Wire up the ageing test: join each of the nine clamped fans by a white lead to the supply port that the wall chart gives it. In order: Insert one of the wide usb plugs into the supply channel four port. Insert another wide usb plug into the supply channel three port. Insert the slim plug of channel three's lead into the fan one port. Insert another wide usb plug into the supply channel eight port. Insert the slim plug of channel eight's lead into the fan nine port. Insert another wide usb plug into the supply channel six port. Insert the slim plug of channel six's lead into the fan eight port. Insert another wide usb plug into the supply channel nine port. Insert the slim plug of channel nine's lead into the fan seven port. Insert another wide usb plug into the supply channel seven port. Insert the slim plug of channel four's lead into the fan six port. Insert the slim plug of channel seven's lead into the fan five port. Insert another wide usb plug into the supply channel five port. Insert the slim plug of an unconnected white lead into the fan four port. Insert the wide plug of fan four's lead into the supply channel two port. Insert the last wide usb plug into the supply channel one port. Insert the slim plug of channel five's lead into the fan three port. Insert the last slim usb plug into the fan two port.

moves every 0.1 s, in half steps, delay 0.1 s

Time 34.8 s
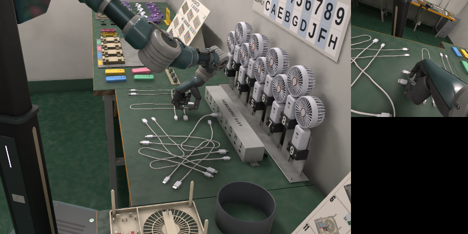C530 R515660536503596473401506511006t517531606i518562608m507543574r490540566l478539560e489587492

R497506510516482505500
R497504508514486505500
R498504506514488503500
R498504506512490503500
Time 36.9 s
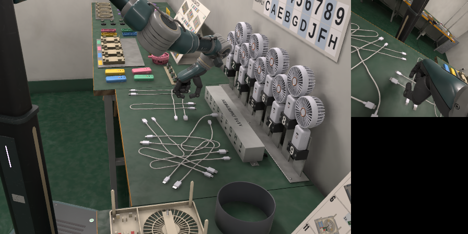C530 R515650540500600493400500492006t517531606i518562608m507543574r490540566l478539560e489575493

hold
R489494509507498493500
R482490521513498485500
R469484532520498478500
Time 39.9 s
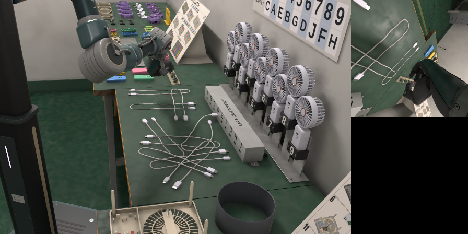C530 R496638574558553562421555527006t517531606i518562608m507543574r490540566l478539560e453587467

R511486513514520479500e489500493
R511478517520518480500e488500495
R508468523526516480500e488500495
R506458525530516478500e491500493
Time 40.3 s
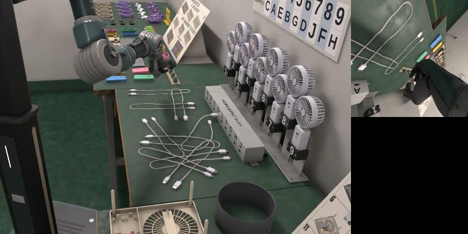C530 R499635577573537557435562544006t517531606i518562608m507543574r490540566l478539560e450587466

R502450526534512481500e493498493
R497442530538506481500e494498496
R491436531540502483500e496498496
R487432531541496485500e498498498
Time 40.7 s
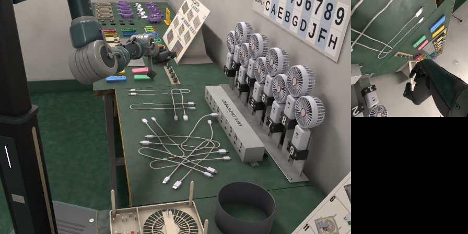C530 R501623582582512556448557564006t517531606i518562608m507543574r490540566l478539560e448587465

R481432531539488487500e500498498
R475434530537480491500e504498498
R470440528533474495500e506498501
R466450525526470496500e508498503
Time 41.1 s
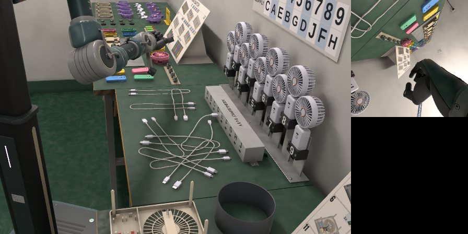C530 R498610588579490561448543574006t517531606i518562608m507543574r490540566l478539560e448587464

R452462526520460498500e510500503
R452482520510460503500e512500505
R461498511498462504500e512500505
R465512505488464505500e514498505
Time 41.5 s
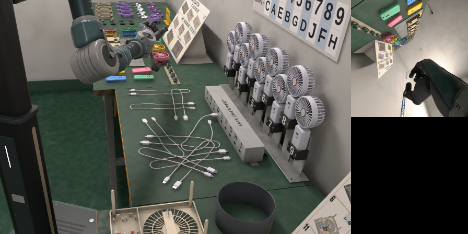C530 R488600594560478577430531564006t517531606i518562608m507543574r490540566l478539560e449587465

R470528499479466506500e514498505
R477540492471472508500e513498507
R485550485463478507500e514500505
R494556477459484509500e514500505
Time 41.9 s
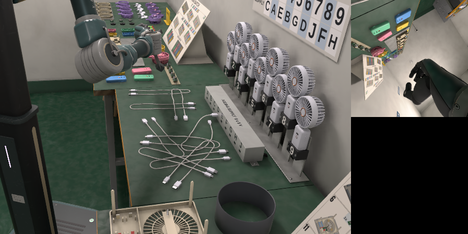C530 R481606594540492591415535540006t517531606i518562608m507543574r490540566l478539560e452586466

R504560472457488508500e514498505
R513558467457494506500e514498505
R517556463457500504500e512498505
R521550462458506502500e510498503
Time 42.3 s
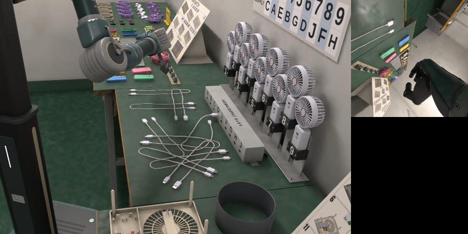C530 R482619589531522592410539521006t517531606i518562608m507543574r490540566l478539560e454586467

R523544460462508503500e510498503
R525536462466510501500e510498503
R525530466470510499500e508498503
R521524470474510500500e506498504
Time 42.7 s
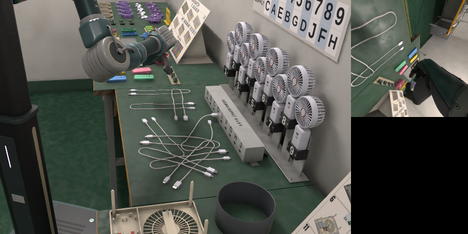C530 R487630580535547581410542514006t517531606i518562608m507543574r490540566l478539560e456586467

R518518475480510500500e506500502
R513512483486508499500e506500502
R507506491492504499500e504500502
R500502496
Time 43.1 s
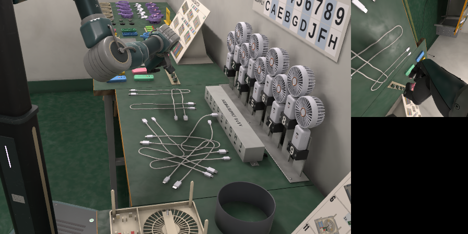C530 R492635574540559570411545513006t517531606i518562608m507543574r490540566l478539560e457586468

hold
hold
R505502492490502501500
R514508481480502502500
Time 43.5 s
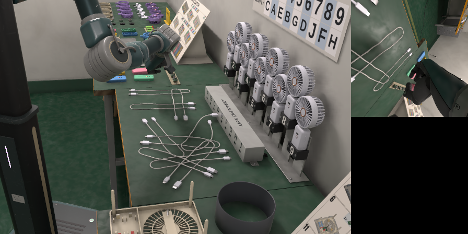C530 R492636573540560569411545513006t517531606i518562608m507543574r490540566l478539560e457585468

R523516468469502505500
R530524458459504509500
R536526455455504512500
R538526455454504516500
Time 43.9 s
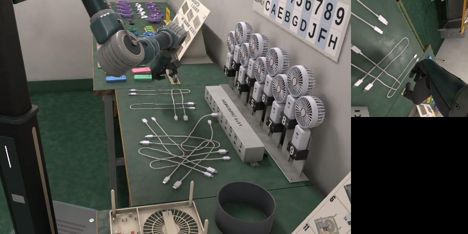C530 R498640565538577550410542504006t517531606i518562608m507543574r490540566l478539560e465582470

R536526453456504518500
R536524453458504521500
R538526453460504525500
R538530453462504527500
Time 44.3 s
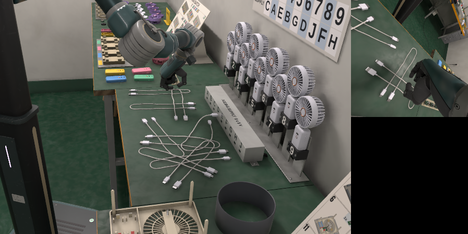C530 R506647553527594522404528495006t517531606i518562608m507543574r490540566l478539560e478577477

R538534453465502529500e536500567
R536536455469502530500
R527542466476502524500
R518546477485502515500
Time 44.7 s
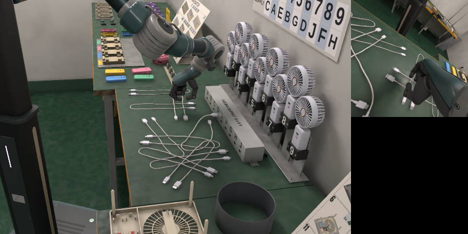C530 R514655543506600498400505492006t517531606i518562608m507543574r490540566l478539560e486576490

R505540486491500507500
R499528494
R496514498
hold
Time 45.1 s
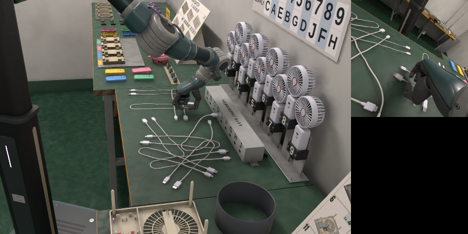C530 R515663541500600492400500493006t517531606i518562608m507543574r490540566l478539560e487579500

hold
hold
R498500498
R498502496
R499502492502502500500
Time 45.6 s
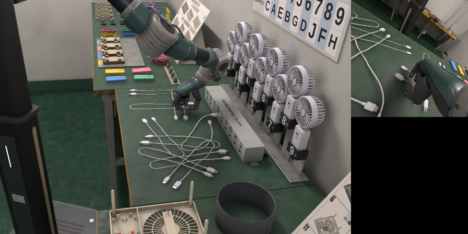C530 R515663540501600492400500492006t517531606i518562608m507543574r490540566l478539560e487579500

R499502490
R499502490
R499502492
R499502490
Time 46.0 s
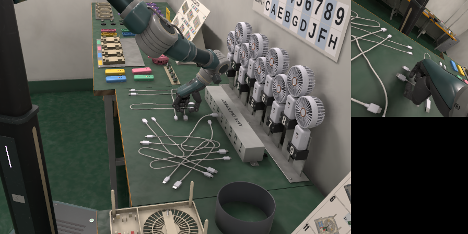C530 R516664538500600493400500493006t517531606i518562608m507543574r490540566l478539560e487579500

R499502490
R497502492
R494504496
R492506501
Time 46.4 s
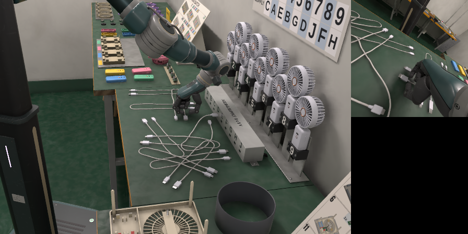C530 R516665537500600493400500493006t517531606i518562608m507543574r490540566l478539560e487579499

R492508503
R492508503
R494506501
R494506501
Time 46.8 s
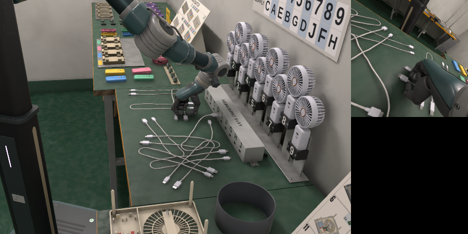C530 R514667538500600493400500493006t517531606i518562608m507543574r490540566l478539560e486580500

R494506503
R492506503
R492506501
R492506501
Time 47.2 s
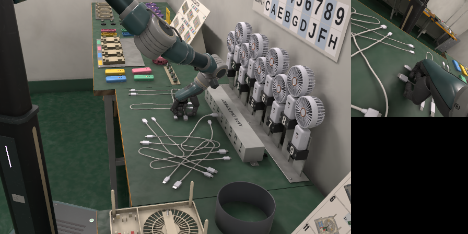C530 R514668538500600493400500493006t517531606i518562608m507543574r490540566l478539560e486580501

R498498498
Ri500502501
hold
hold
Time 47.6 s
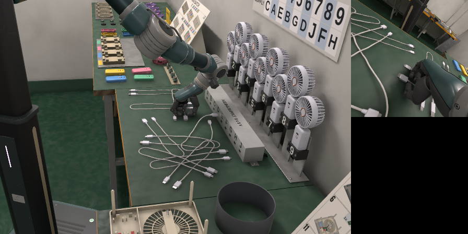C530 R514668538500600493400500493006t517531606i518562608m507543574r490540566l478539560e486580501

hold
hold
hold
R498500498t501503500i500498500
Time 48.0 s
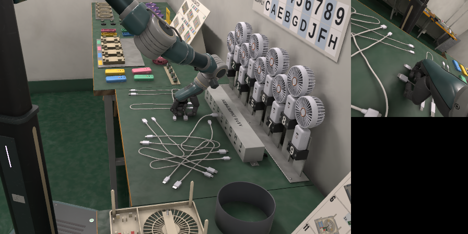C530 R514668538500600493400500493006t517531606i518562608m507543574r490540566l478539560e486580501

Rt500505500i500495500
hold
Ri500495500
Ri500495500
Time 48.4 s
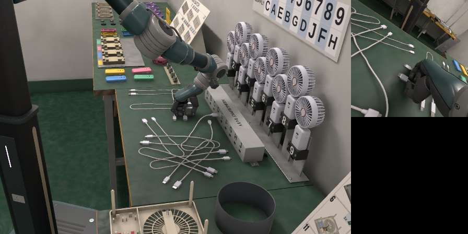C530 R514668538500600493400500493000t517536606i518558608m507543574r490540566l478539560e486580501

Rt500501500
Rt500502500i500495500
Rt500503500
Rt500498500i500499500
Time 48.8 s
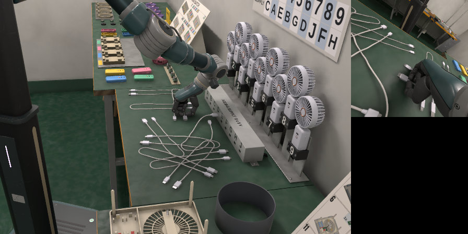C530 R514668538500600493400500493000t517537606i519553608m507543574r490540566l478539560e486580501

Rt501503498i501496498m500501499r500500499l500500499
Rt501504498r500500498
R496492498m500500498l501500498
R496484498
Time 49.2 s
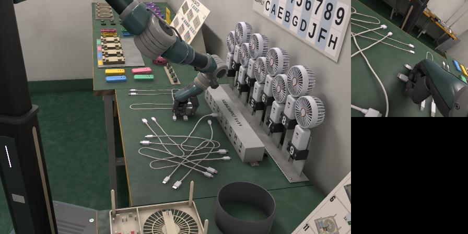C530 R514668538500600493400500493000t518538606i519552607m507544573r490540565l478539559e486580501

R498478500r500501499
R498474500i500496498
R498472500
R496474500
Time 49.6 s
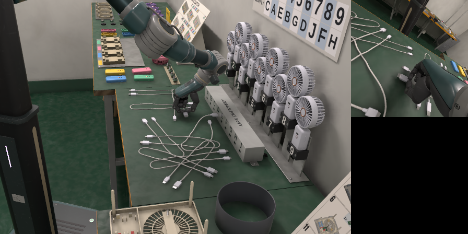C530 R514664538500600493400500493000t518538606i519552608m507543572r490541563l479539557e486579498

R496484498
R498494498m500500499
Rr500500499
Rl500500499
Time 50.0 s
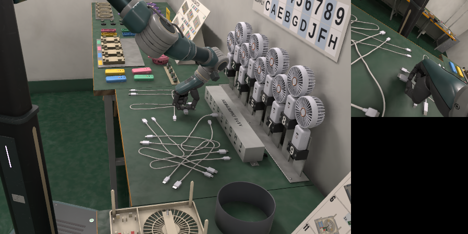C530 R514661538500600493400500493000t518538606i519552608m507543571r490541563l479539557e487577496

Rm500500499
hold
R499498494500498500500
R502496478500484500500
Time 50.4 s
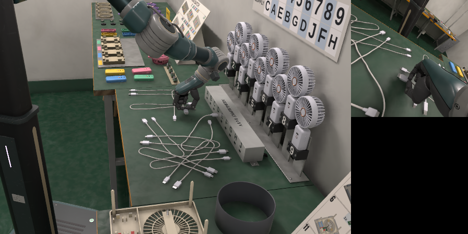C530 R514661538500600493400500493000t518538606i519552608m507543570r490541563l479539557e487577496

R507496462502464500500
R513496461502442500500
R517496467500428500500
R519494490500422500500e514488519
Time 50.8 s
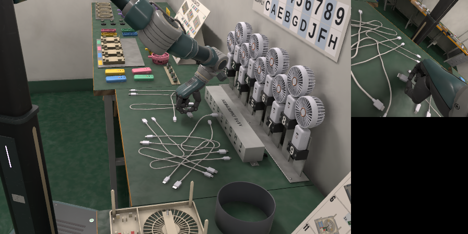C530 R516661531502600494407500462000t518538606i519552608m507543570r490541563l479539557e489574495

R520496506500420500500e512494525
R517496517498420500500
R518496522498420500500
R520498526500420500500
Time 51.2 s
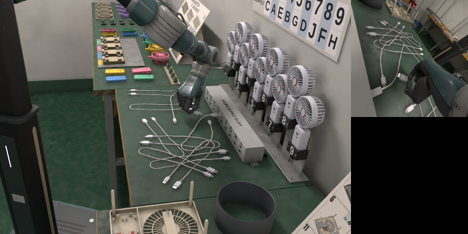C530 R521660533505600496445499417000t518538606i519552608m507543570r490541563l479539557e492572498

R520502526500420500500
R524506528500422500500
R526512526500430500500m500500501
R524516520500454500500
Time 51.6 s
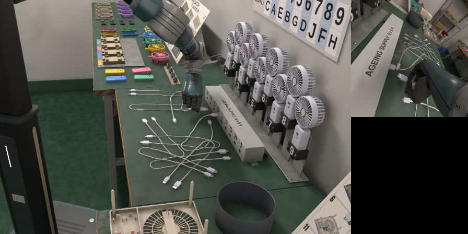C530 R527661539506600499500499400000t518538606i519552608m507543570r490541563l479539557e495569502

R517518511500478500500
R508512505500492500500
hold
hold
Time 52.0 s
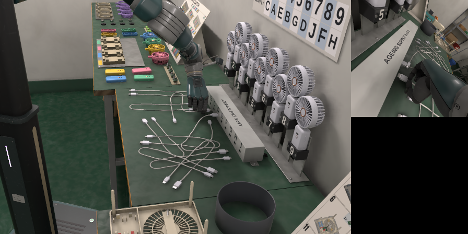C530 R530664542506600500516499401000t518538606i519552608m507543571r490541563l479539557e495570505

hold
R498498498
hold
R498498496
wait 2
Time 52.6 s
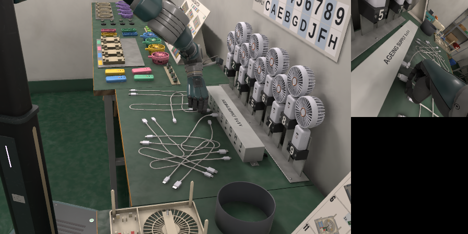C530 R530664541506600500516499401000t518538606i519552608m507543571r490541563l479539557e495570505

R498498500
R500496504
R501496508498502502500
R503498506
R504498502
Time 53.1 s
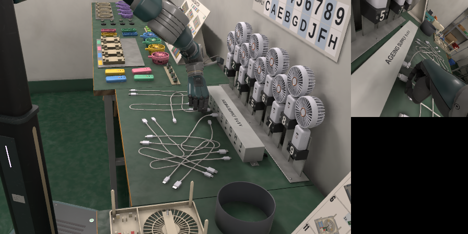C530 R531664542505600499515498401000t518538606i519552608m507543571r490541563l479539557e495570506

R504498498
R504496500
R502498500
R502498500
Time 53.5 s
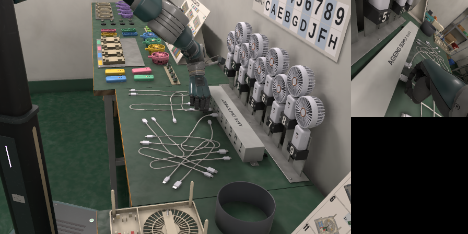C530 R532664543505600499515498401000t518538606i519552608m507543571r490541563l479539557e495571507

R502498500
R504498500
R504498500t501504498i501496498e496508506
R506498501500500500500t501505498m500500499e496508506
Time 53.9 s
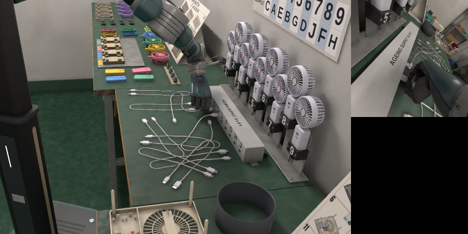C530 R533664543505600499515498401000t517538606i519552608m507543571r490541563l479539557e495571508

Rt501506497i501495497
R504496500i501494496
Rt501507497i501493496
Rt502508496r500500499
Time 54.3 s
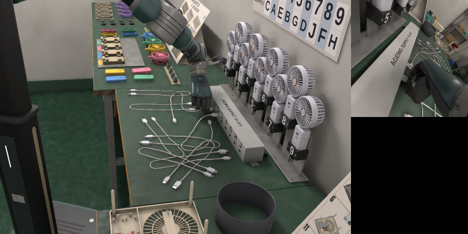C530 R533664543505600499515498401000t517538606i519552608m507543570r490541563l479539557e494572508

R504498500i502492495l500501499
R508498501t502509495i502491494m500500499
R514496503
R518494506t502510494i501490493
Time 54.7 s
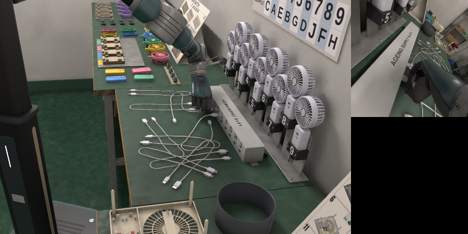C530 R533664543504600498515498401000t517538606i520552608m507543569r490541562l479540556e494572508

R516492505
R518492506t503511494i503488493m500501499r499501499l500500499
R520494506
R520496504t503512493i503487492
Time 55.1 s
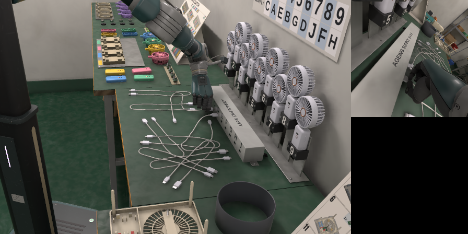C530 R534663544504600498515498401000t516539606i519553609m507544568r490541561l478540555e494572509

R522498506t504513492i503486490r500500499
hold
R515498507t504514491i503485489m499500499
R517496507
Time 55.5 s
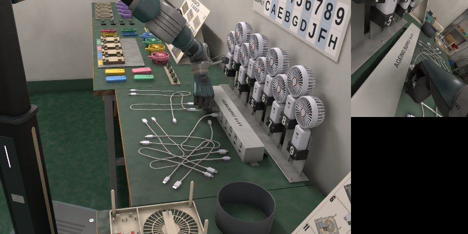C530 R535664544504600498515498401000t515539606i519553609m507544568r490541560l478540555e494572510

R520496506t504515491i503484489m500500499r500501499l501500499
hold
Rt504516490i503483488m500500499
hold
R519496508t505517489i504482487r500500499
R500500502500500500500
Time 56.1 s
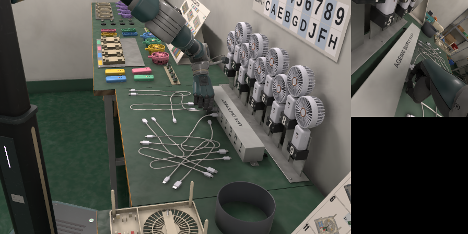C530 R535664544504600498515498401000t515540606i519553609m506544567r490542559l479540554e494572511

R500498502t504511493i503488491m500500501r500500501l500500501
R498496502500500500500t502499498i500502497m500498504r500500502l501499502
Rt502490500i499511499m500500504r500497504l500499506
Rt502488502i499512500m500500503r500497504l500499505
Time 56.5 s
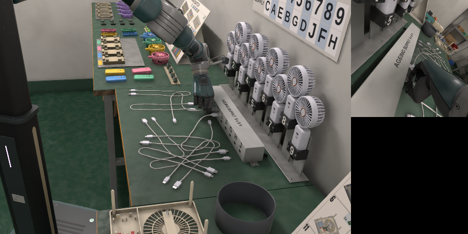C530 R535664544505600498515498401000t516539606i519554608m506543568r490542560l479540555e494572510

Rt501488503i498512501m500500502r500499503
R496496500t500495501i499505500m500500502
R494490498t500500499i499500500m500500503r500501501
R490480497t500502499i500498500r500501501
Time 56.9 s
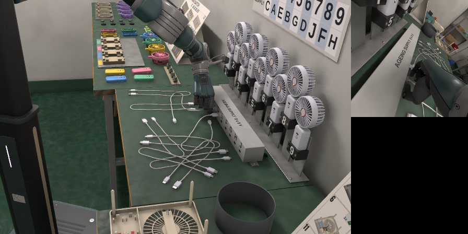C530 R535663545505600498515498401014t518527607i517567608m506543572r490539564l479539560e495572510

R480464494r500501501
R470448493
R461436491
R457430490t500502500i500497500
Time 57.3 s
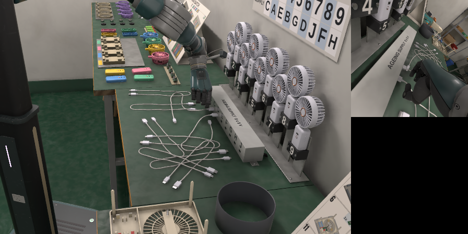C530 R533658544505600498515498401011t518529606i517565608m506543574r490540565l479539560e497567505

R463442491t500502499i501497499
R472460494t501510496i502490495m500500498r500500498l500500498
R484480495t500501500i500499500m500500501r500500501l501500500
Rt501506498i501494498m500500499r500500499l500500499
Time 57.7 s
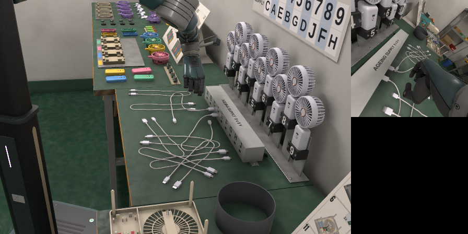C530 R524645542505600498515498401005t518532605i518561606m506543573r490540565l479539559e501557499

Rt499497502i499503502m500500501r500500501l500500501
Ri499503502
hold
hold
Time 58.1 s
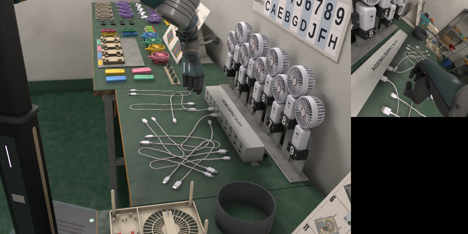C530 R524644542505600498515498401004t518533606i518560607m506543574r490540565l479539559e501556499

B504502501
B513507504
B525512507
B530514508
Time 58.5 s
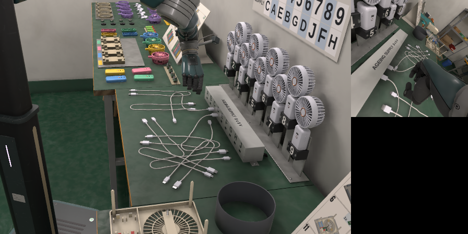C530 R524644542505600499515498401006t517532606i518562608m506543574r490540566l479539560e501556501

B525512507
B512506503
hold
hold
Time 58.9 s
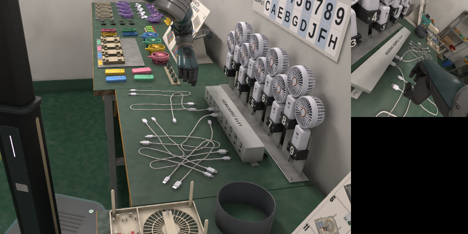C530 R520644560505600498518497402006t517532606i518562608m506543574r490540566l479539560e499556515

hold
R496498506
hold
hold
